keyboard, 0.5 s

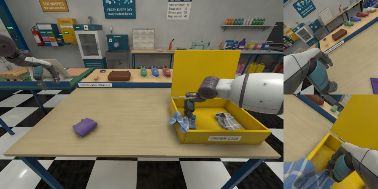R 300 474 530, 1 99 -15, -1 15 99, 0, tips 21 42 152, 33 60 154, 7 59 153. L -521 267 554, 0 100 0, 0 0 -100, 60, tips 21 -18 153, 34 -98 154, 9 -99 154. Base. Head 0 32. Camera 521, 0 52 85, 100 0 0

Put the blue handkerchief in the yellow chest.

R> f6 w8 k1 z25 thumb -2 -30 8 index 4 33 6 middle 1 28 5
